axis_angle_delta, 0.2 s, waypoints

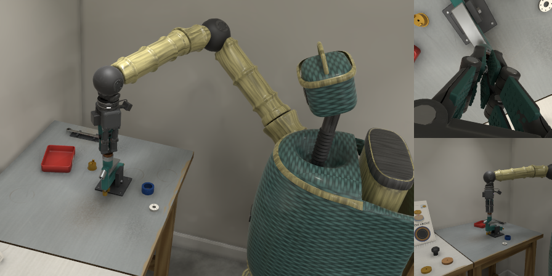R 684 -6 202, 0 -1 -100, -65 76 -1, 6. Camera 244 1119 1033, 10 -84 -54, -97 -20 13

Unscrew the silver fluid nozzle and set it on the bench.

position: 0.0 0.0 0.2; rotation: 0.01 0.00 1.00 26.2; gripper: 0.0
